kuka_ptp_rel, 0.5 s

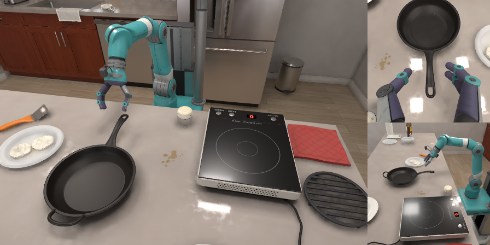R joints 11 3 82 -12 70 58, 495 -56 156, 59 1 -81, 0 -100 0, 61, tips 0 -39 122, 10 37 123, -10 37 123. Torso joints 400. Camera 1075 299 605, -76 -15 -63, -19 98 -1

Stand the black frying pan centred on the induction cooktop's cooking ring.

PTP_REL {A1 0.00, A2 0.05, A3 -0.44, A4 -0.18, A5 0.47, A6 -0.10}
GRIP(61.6)
SET_torso({t1 -30.5})
